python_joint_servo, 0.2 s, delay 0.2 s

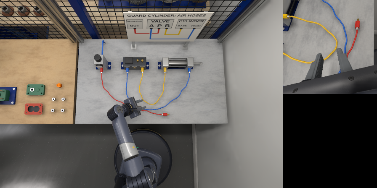R joints -36 20 83 -42 79 98, 485 130 113, 40 -52 -75, -80 -60 0, 33. Torso joints 331. Base. Camera 412 117 1125, 13 3 -99, 24 -97 0
arm.servo_j([-0.632, 0.348, 1.454, -0.730, 1.385, 1.717])
arm.gripper.move(0.033)
torso.move(0.331)
base.move(0.000, 0.000, 0.000)

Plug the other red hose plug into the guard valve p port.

arm.servo_j([-0.498, 0.307, 1.543, -0.710, 1.463, 1.880])
